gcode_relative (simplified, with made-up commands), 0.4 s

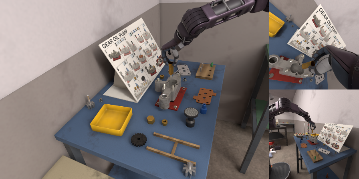R 556 -300 181, -5 -17 -98, 95 -32 0, 14, tips 13 25 104, 19 52 105, 5 52 105, -9 35 50, -18 34 45. Base. Camera 373 333 518, 41 -71 -57, -90 -43 -10

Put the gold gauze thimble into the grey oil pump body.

G91 G1 X-17.2 Y66.6 Z-20.5 A0.3 B0.2 C27.9 S0.6
